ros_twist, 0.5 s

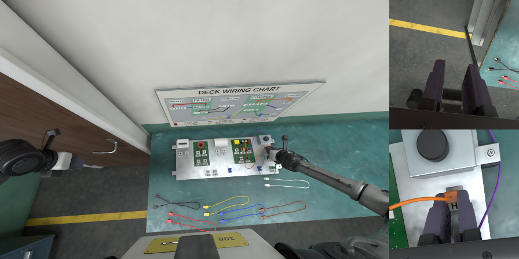R 358 -474 63, 53 0 -85, 0 -100 0, 13. L 300 450 337, 0 0 -100, 0 -100 0, 24. Base. Head -4 69. Camera 216 -3 851, 36 -2 -93, -6 -100 0

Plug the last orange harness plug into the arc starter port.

right_twist: {linear: {x: 0.000, y: 0.000, z: -0.023}, angular: {x: 0.00, y: 0.00, z: 0.00}}
right_gripper: {position: 0.000}
left_twist: {linear: {x: 0.000, y: 0.000, z: 0.000}, angular: {x: 0.00, y: 0.00, z: 0.00}}
left_gripper: {position: 0.024}
cmd_vel: {linear: {x: 0.000, y: 0.000}, angular: {z: 0.000}}
head: {pan: 0.00, tilt: 0.00}
